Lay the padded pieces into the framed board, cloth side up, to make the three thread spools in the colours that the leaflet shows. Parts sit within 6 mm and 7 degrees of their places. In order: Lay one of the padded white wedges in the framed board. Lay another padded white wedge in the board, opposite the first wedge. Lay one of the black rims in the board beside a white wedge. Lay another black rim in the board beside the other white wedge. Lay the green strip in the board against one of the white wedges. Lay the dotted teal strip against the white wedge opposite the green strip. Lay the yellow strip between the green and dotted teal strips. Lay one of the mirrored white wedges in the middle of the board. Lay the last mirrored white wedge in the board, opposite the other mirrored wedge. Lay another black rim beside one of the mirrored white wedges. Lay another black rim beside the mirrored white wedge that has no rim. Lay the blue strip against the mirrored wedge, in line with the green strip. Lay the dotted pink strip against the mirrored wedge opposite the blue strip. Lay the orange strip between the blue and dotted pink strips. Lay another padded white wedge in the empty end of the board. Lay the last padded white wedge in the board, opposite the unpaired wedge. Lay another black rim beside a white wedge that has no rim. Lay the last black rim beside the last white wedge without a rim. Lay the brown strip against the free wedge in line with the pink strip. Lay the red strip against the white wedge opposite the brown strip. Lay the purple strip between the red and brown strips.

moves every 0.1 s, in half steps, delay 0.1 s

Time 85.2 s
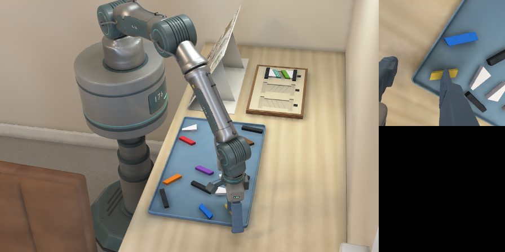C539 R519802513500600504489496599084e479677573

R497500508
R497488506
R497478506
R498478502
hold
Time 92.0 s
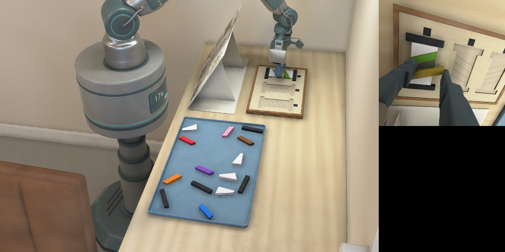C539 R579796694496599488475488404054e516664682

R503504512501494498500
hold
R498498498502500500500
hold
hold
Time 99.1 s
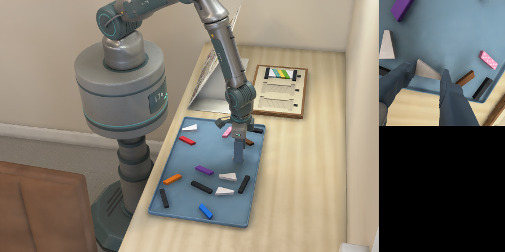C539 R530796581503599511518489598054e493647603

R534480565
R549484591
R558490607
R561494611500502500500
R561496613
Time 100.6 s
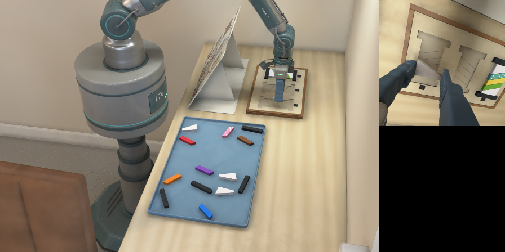C539 R578794664501599510521490597054e515655657

R553510597
R540514573502502498500
R526516546
R511510520
hold
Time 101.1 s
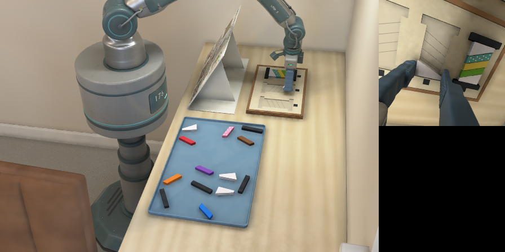C539 R588798682502599511522489597054e519665667

hold
hold
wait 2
R497498497
R497498495
hold
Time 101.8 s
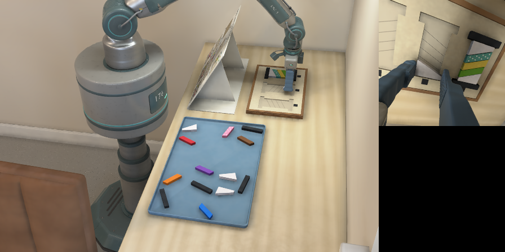C539 R587798681502599511522489597054e519664667

hold
hold
R496496499
R495494497500500498500
R495496495
R495500497
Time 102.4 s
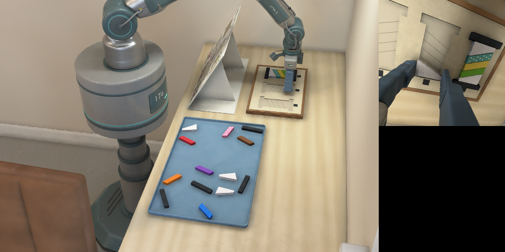C539 R587798681503599511521489597054e519664666

R496504499
R498506498
R498506498
R498508498
R498508500
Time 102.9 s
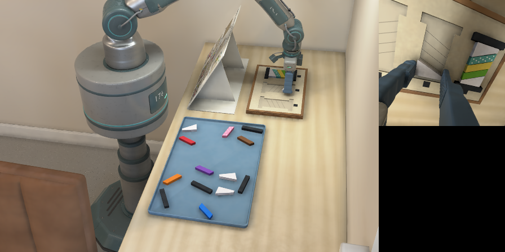C539 R587800681503599511521489597054e519665666

R498504500
R498500500
R498498500
hold
hold
hold
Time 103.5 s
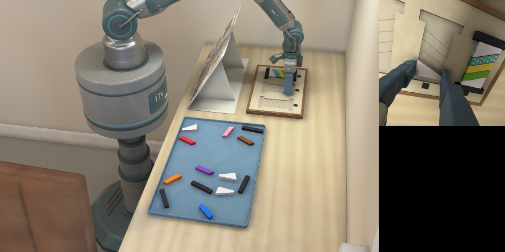C539 R587801681503599511521489597054e520666667

R498496498500498500510
R498496498500500500507
hold
hold
R497486503
R497460505
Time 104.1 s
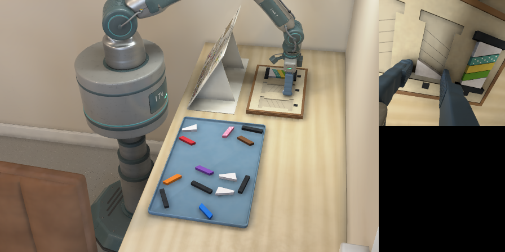C539 R587801681503599511522489597061e519666667

R496448499
R487460480500506500500
R475478452500516500500
R461486421502524500500
R451490399502528499500
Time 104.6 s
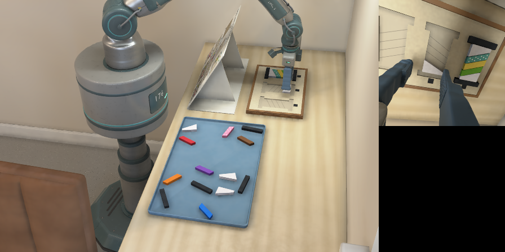C539 R584792675504599510529489595061e515656661

R444492390500530500500
R442496387498530501500
R443498385498532501500
R443498385499532503500
R444498386499530503500
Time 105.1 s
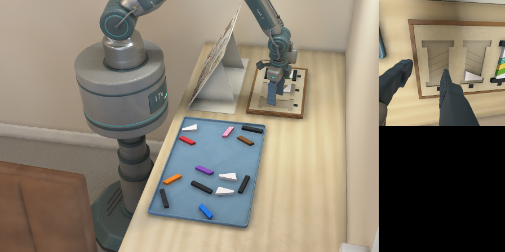C539 R569792645507599509555488583061e510647643

R444498385500530500500
R442498385500530500500
R443496385499530501500
R444498387499532501500
R443498387499532501500
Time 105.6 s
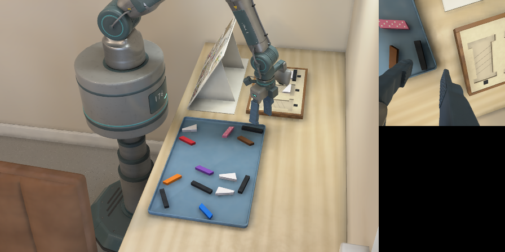C539 R554791614509599508576488564061e502644624

R443498386499530502500
R444498385497530500500
R446498386497530501500
R445500388499530502500
R445502388499532502500
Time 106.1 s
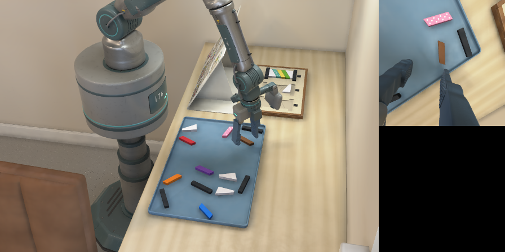C539 R539791583511599505591488540061e492644606

R446506388497532501500
R447510392497530501500
R454514409498526501500
R468516436498520500500
R481514465498512500500
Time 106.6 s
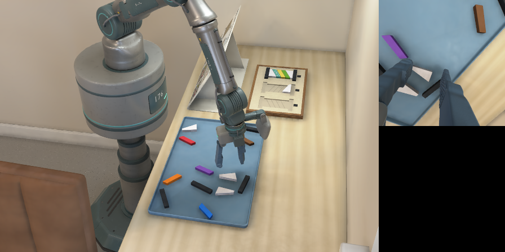C539 R525795555511599502598489514061e484649591

R494506487
R498500500
hold
hold
hold
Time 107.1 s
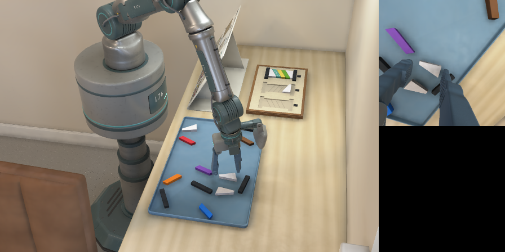C539 R524796552511599501599489511061e483650590

hold
R501498506
hold
hold
hold
R500514504500502500500
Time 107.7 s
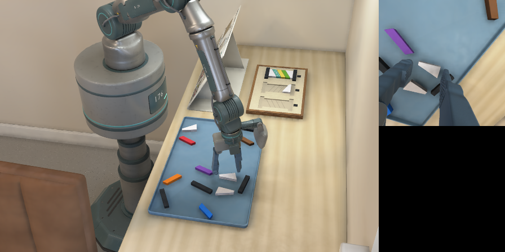C539 R524796552511599501599489511061e484650590

R499528506
R500528504
R500518502
R498512502
R498508504
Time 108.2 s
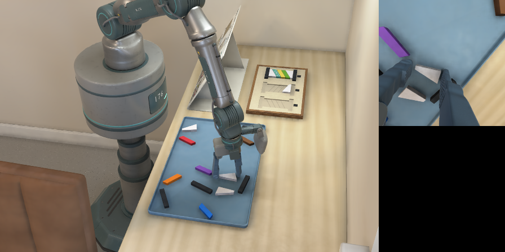C539 R525803553511599501599489510061e486655588

R500504502
R500500502
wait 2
R498496502500500500489
hold
R500498502
hold
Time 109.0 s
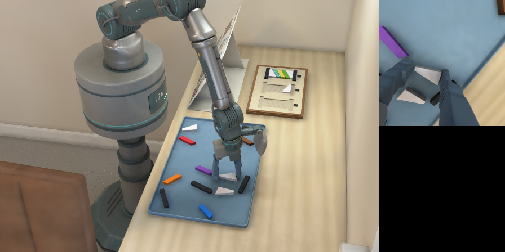C539 R525804553511599501599489510061e486656588

hold
hold
hold
hold
R498482504
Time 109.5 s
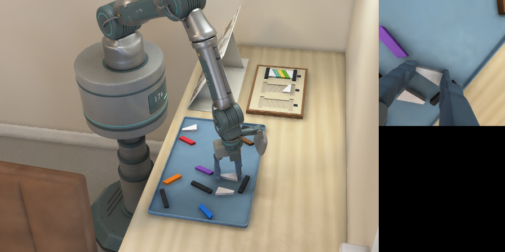C539 R525804553511599501599489510054e486656588

R498456504
R501446510500498500500
R508458525500492500500
R516474554500484500500
R525482586500476500500
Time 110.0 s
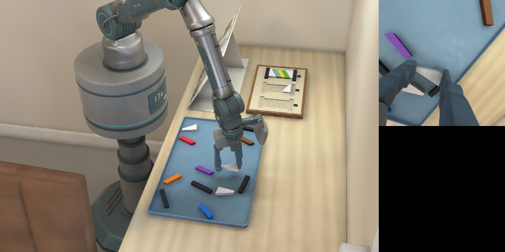C539 R526794558511599502598489516054e485648594

R533486607500472500500
R535490616500470500500
R536494618502470501500
R536498620502468501500
R537498618503468499500
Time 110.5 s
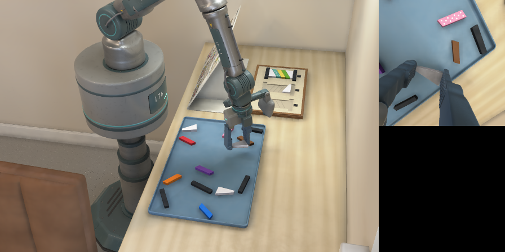C539 R536793589509599504590490542054e494643610

R535498618501470498500
R533498618503470499500
R535498618503470499500
R538496617503468500500
R537496618501468498500
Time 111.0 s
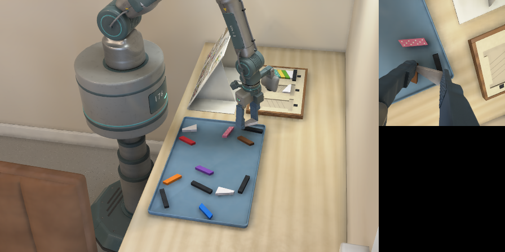C539 R546793620508599507574489566054e502641629

R535498617501470499500
R536498616501470499500
R536498615503468500500
R536498617503468500500
R536498616502470499500
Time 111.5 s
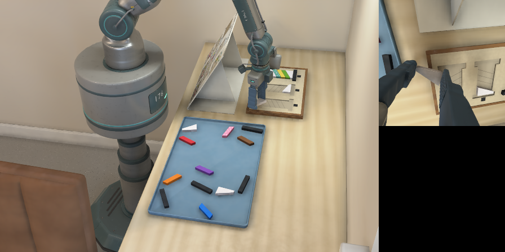C539 R556793652505599509552489585054e508644649

R537500615502470499500
R535504613502470499500
R534508608502470499500
R527512590502474499500
R519516563502480499500
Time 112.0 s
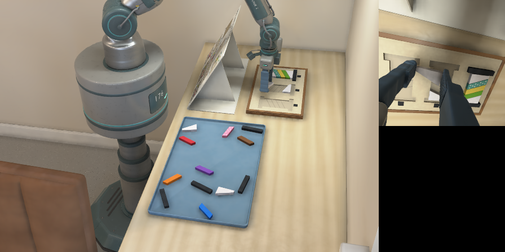C539 R566795681502599510527490596054e512650668

R510512535502488499500
R503504512
hold
hold
hold
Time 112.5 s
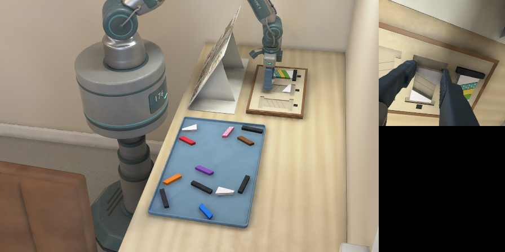C539 R567797686502599511522489597054e513653670

hold
hold
R497498497
hold
R497496497
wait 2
R498498498
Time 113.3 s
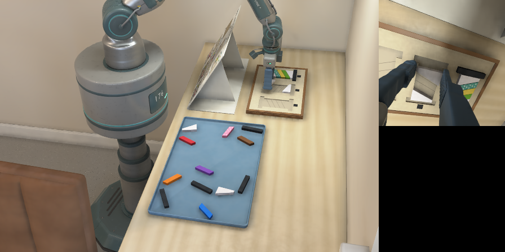C539 R567797685502599511522489597054e513653670

R498500498500498498500
R498504498
R496506499
R498508498
R498508498
R498508500
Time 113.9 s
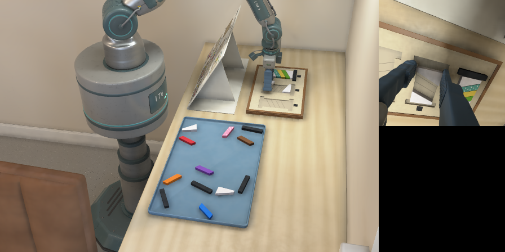C539 R567799685502599511521489597054e514655670

R498506498
R498504498
R497500497
hold
hold
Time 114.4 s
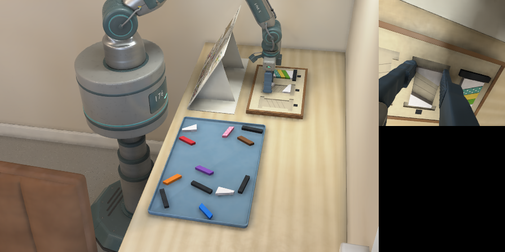C539 R567801685503599511521489597054e514655670

R498496498
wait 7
R498498498500500500531
hold
hold
hold
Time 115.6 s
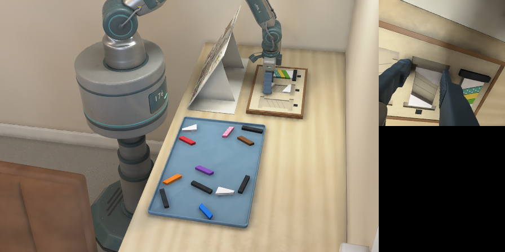C539 R567801685503599511521489597085e514656670

R498492498
R498470500
R498450500
R493454487
R488472466
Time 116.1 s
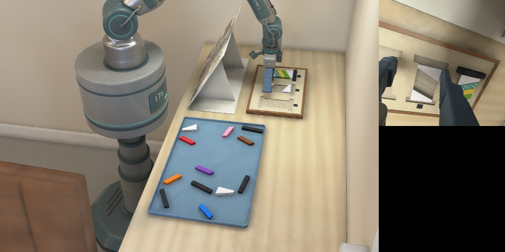C539 R567794685503599511521489597085e511650669

R481484432500502500500
R475488403502504500500
R471492388502506500500
R469496384500506500500
R470496384500504500500
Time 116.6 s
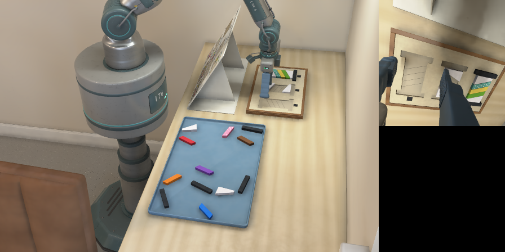C539 R562791662503599512524488596085e509645653

R470498382500504500500
R469498380500506500500
R470498382500506500500
R469496382500506500500
R469498382
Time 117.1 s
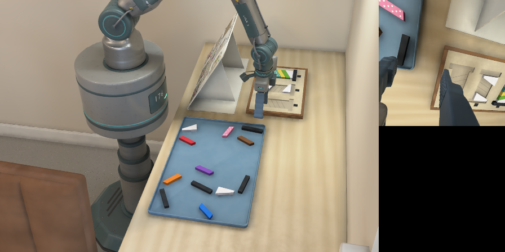C539 R554791631504599513528486595085e505643632

R470498382498504501500
R470498382498506501500
R470498381500506500500
R470498384500504500500
R470498383498504501500
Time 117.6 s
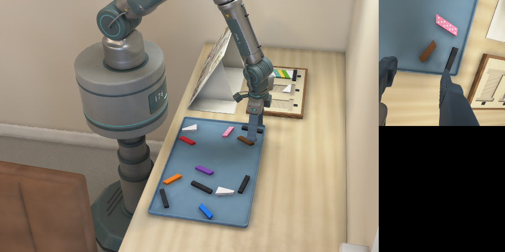C539 R546791598505599514533485593085e498646612

R470498383498506501500
R471500383500506500500
R469504383500506500500
R471508387
R474514398498504501500
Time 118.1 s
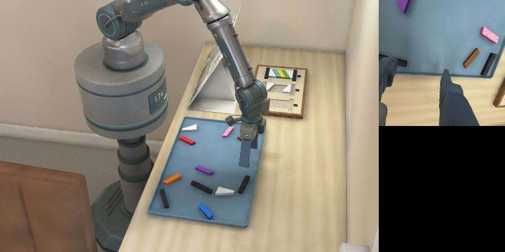C539 R538792566506599514537484592085e490653595

R480518424498504501500
R487518453
R495510478
R498502496
hold
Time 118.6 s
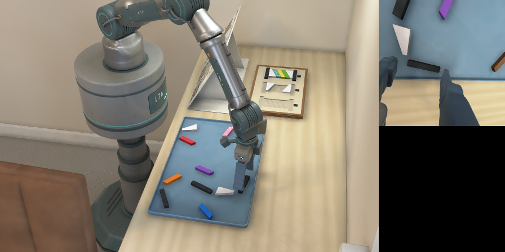C539 R534797551506599514539485591085e488659588

hold
R501498502500502500500
hold
R499506503
R501520506
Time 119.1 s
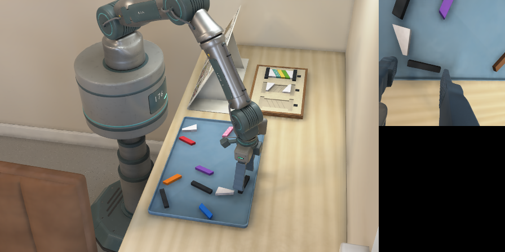C539 R534797551506599514540485591085e488660588

R502528506
R502524504
R499516503
R499510503
R499508503
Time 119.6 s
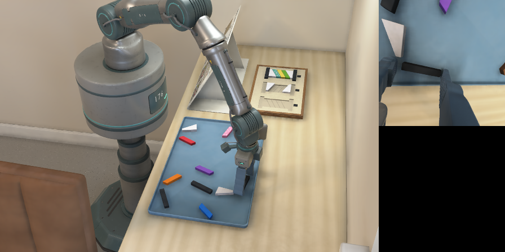C539 R534803552506599514540485591085e490664587

hold
hold
hold
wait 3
R500496504
hold
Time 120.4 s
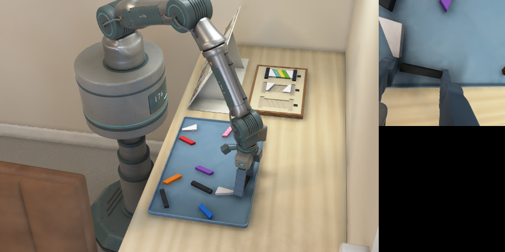C539 R534804552506599514540485591085e490665587

hold
R499498503
hold
R499498503499500498489
hold
R499496503500500500500
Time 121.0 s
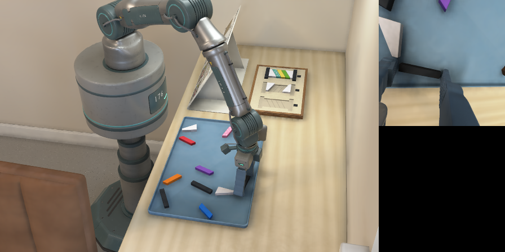C539 R535804552506599514539485591078e490664587

hold
hold
R498498501500500500496
R498482501
R499456503
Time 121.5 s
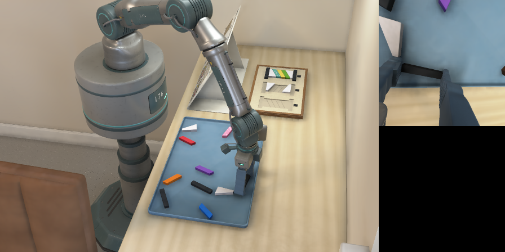C539 R535803552506599514539485591078e490664587

R501446513
R504458529500498500500
R509474555
R517480586500496500500
R523484610500496500500
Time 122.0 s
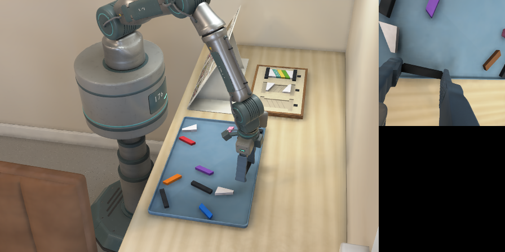C539 R537794563506599514538485591078e491653595

R525490622500496500500
R524496624502496499500
R523498622503494501500
R524496622
R525496623502496499500
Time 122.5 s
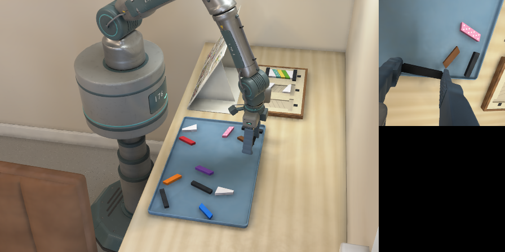C539 R544793595505599514534486593078e499647612

R524498623502494499500
R525498621502494499500
R525498621502496499500
R524498621502496499500
R523498621502496499500
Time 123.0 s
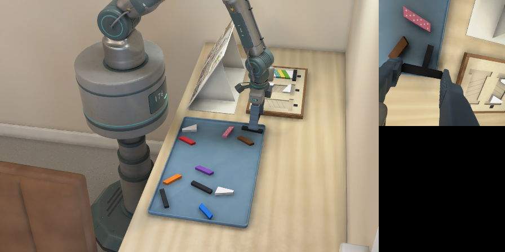C539 R551793628504599514530485594078e505644632

R526496620502496499500
R525496620502494499500
R524498620501494498500
R524498620501496498500
R525500620502496499500
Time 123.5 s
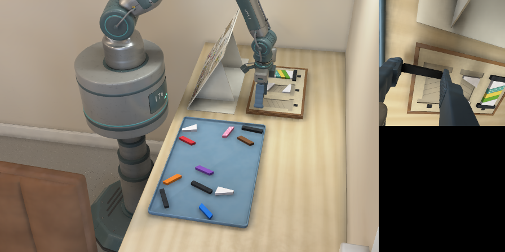C539 R558793661504599514526485595078e509645653

R524504618502494499500
R524510614502494499500
R520512594
R514516565502498500500
R506512535
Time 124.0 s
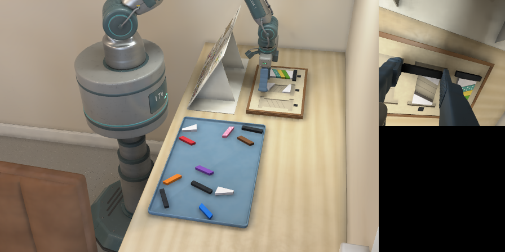C539 R564797688503599514523485596078e512651670

hold
hold
hold
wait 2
R499498496
hold
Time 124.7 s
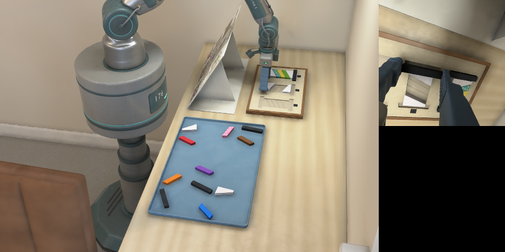C539 R564797690503599515522485596078e512652671

hold
hold
R496498499
R493498497498498500500
R493500497
R493502497
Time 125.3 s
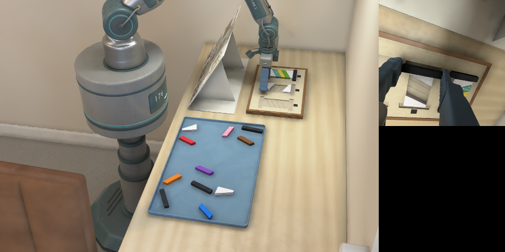C539 R564798689503599514522485597078e512652671

R496504499
R498506498
R500508500
R500510498
R498506498
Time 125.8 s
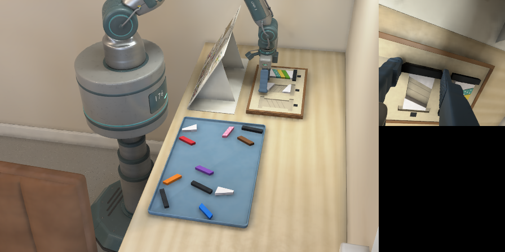C539 R564800689503599514522486597078e513654671

R498504498
hold
hold
hold
R498498498502500498510
